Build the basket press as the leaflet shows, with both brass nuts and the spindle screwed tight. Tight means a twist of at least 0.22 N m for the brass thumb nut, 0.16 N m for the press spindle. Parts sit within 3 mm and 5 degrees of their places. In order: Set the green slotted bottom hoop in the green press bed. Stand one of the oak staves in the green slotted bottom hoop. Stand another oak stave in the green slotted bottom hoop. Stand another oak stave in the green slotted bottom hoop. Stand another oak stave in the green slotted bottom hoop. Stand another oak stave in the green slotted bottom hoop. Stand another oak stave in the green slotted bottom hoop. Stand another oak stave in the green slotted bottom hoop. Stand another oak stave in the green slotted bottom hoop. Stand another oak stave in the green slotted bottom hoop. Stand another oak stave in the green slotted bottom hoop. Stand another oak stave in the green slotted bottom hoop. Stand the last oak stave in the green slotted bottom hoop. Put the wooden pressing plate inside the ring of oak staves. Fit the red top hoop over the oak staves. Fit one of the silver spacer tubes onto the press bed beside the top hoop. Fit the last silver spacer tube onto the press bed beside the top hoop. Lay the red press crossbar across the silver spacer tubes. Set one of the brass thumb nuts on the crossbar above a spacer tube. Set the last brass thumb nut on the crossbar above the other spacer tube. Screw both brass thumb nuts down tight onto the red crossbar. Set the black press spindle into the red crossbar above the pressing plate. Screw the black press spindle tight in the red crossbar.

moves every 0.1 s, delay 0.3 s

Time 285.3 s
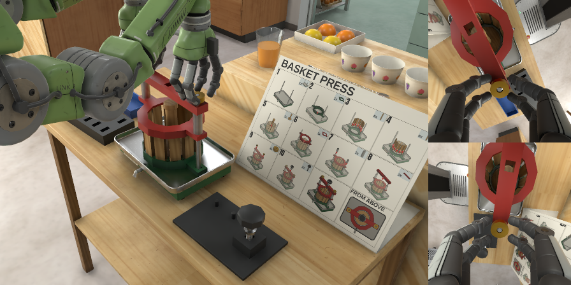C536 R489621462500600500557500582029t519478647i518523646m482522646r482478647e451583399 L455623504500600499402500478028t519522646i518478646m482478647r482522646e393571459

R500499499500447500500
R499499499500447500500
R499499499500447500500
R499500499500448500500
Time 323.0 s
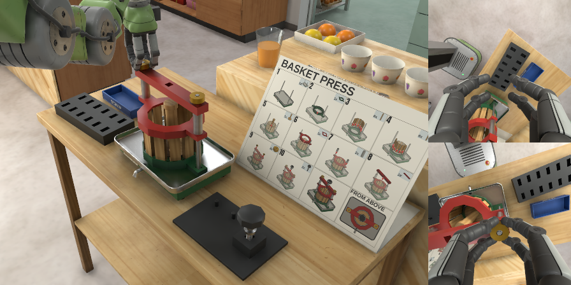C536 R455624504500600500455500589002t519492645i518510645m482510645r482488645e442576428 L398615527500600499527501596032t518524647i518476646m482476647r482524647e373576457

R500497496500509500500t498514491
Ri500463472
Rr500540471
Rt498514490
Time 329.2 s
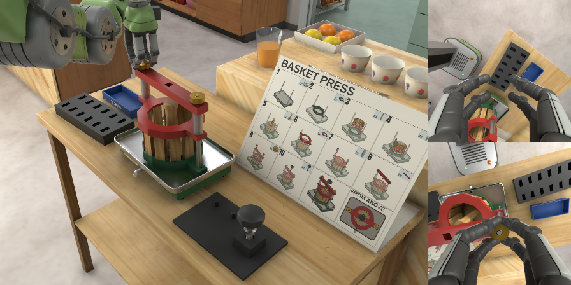C536 R455624504500600499451500587000t522497642i518505646m482507644r482497645e442575429 L398615526500600499527501596032t518524647i518476646m482476647r482524647e373576457

Rt498505497i500482488m500483491r500517488
Rt497486503i500508499m500507501r500490499
Rt496480504i500518501m500516502r500480501
Rt497480504i500522501m500518502r500478501
R499495498501504500500i500524503m500516502r500474503
Rt500497501i500521502m500508502r500479502
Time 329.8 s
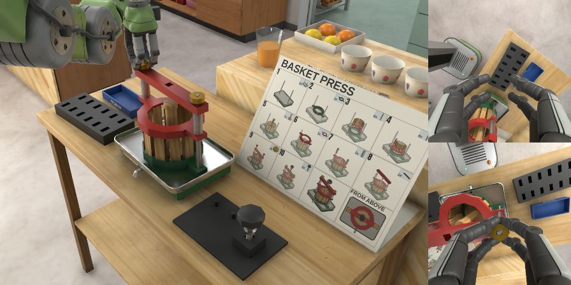C536 R455624504500600499452501588001t521490644i518506644m482511644r482495644e442575429 L398615527500600499527501596032t518524647i518476646m482476647r482524647e373576457

Ri500504501m500500501r500496501
Rt500501500i500497500m500497500r500504500
Ri500494500r500507500
hold
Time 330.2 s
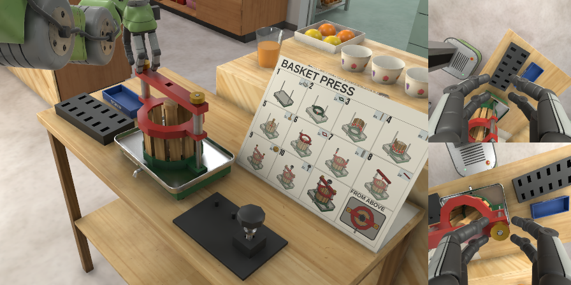C536 R455623503500600500454500589039t519475647i518530646m482528647r482469647e442575429 L398615526500600500527500596032t518524647i518476646m482476647r482524647e373576457

hold
R500499497
R500493498t500494500i500505500m500505500r500494500
R500482498t500489500i500511500m500511500r500488500
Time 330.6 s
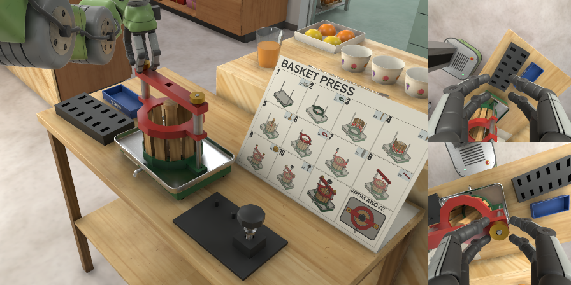C536 R455623504500600500455500589033t519476647i518525647m482525647r482475647e442575429 L398615527500600499527501596032t518524647i518476646m482476647r482524647e373576457

R500475495500499500500t500488500i500513500m500513500r500487500
R500476488500498500500i500509500m500509500
R499485476500495500500
R497497463499492500500
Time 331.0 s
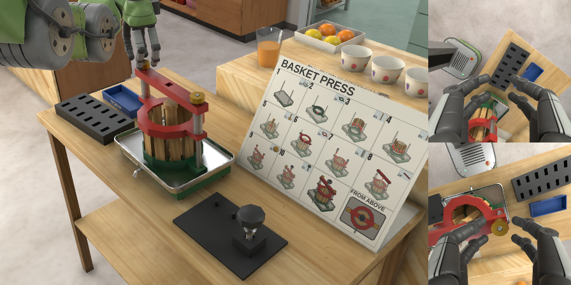C536 R455618503500600500454500589048t519468647i518531647m482531647r482468647e442574429 L398615526500600499527501596032t518524647i518476646m482476647r482524647e373576457

R498507452499490500500
R501512448499489500500
R508514448499488500500
R516515450498487500500
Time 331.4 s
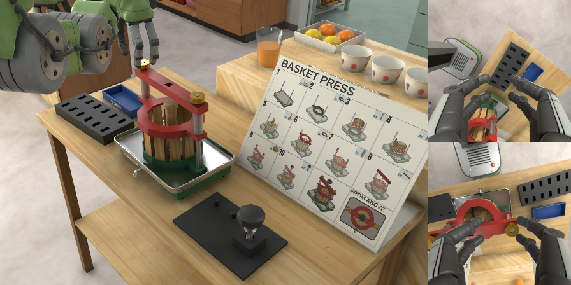C536 R454614492500600501447499585059t519462647i518538647m482538647r482462647e441576422 L398615527500600499527501596032t518524647i518476646m482476647r482524647e373576457

R523516454498486500500
R530517458499486500500
R535516460499486500500
R536516461499486500500
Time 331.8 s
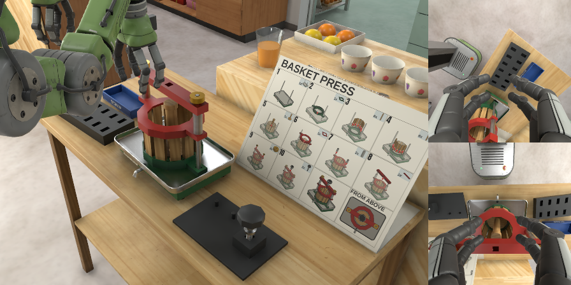C536 R458620471500600501432499574059t519462647i518538647m482538647r482462647e440584403 L398615526500600499527501596032t518524647i518476646m482476647r482524647e373576457

R536515462499487500500
R536516462499487500500
R536515462499486499500
R535515462499486499500
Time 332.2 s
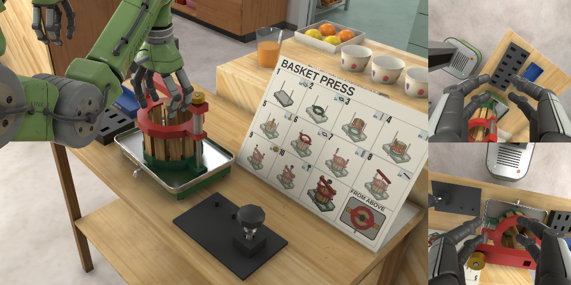C536 R473626454499600501419499558059t519462647i518538647m482538647r482462647e441588389 L398615526500600499527501596032t518524647i518476646m482476647r482524647e373576458

R536515462499487499500
R536515462500487499500
R535515463500487499500
R535515463500486499500
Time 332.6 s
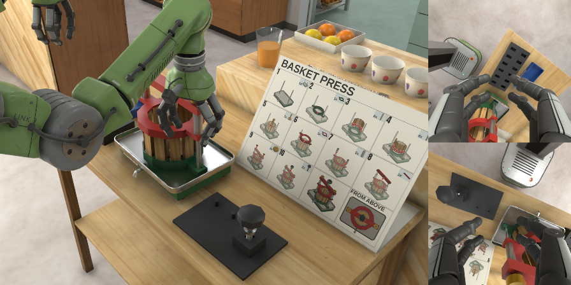C536 R488633438499600500408499540059t519462647i518538647m482538647r482462647e442591381 L398615526500600499527501596032t518524647i518476646m482476647r482524647e373576458

R535515463499486499500
R536514463499487499500
R532517468500489499500
R523524475500491499500
